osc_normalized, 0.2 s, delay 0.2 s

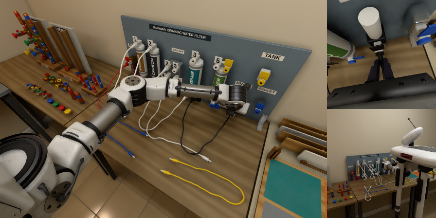R 902 -272 108, 53 -1 -85, 1 -100 1, 12. Base. Camera 294 -296 684, 57 39 -72, 54 -84 -4

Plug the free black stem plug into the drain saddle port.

[0.000, 0.000, 0.000, 0.010, 0.001, -0.003, 0.50, -0.003, 0.001, 0.000]
